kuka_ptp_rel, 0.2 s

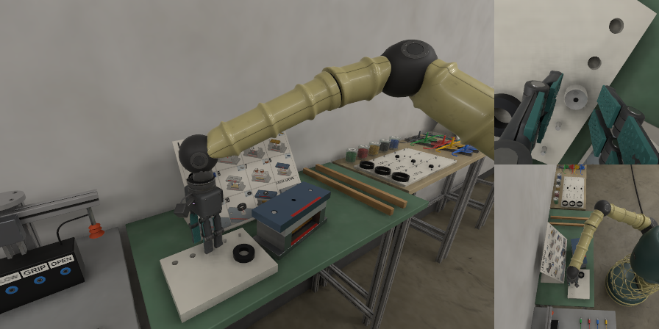R joints 122 1 57 84 -51 -67 -32, 737 202 61, 0 0 -100, 99 13 0, 42. Torso joints 507. Camera 264 410 475, 75 -54 -38, -59 -81 -2

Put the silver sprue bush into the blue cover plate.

PTP_REL {A1 -1.10, A2 -0.01, A3 0.09, A4 0.18, A5 -1.19, A6 0.48, A7 0.66}
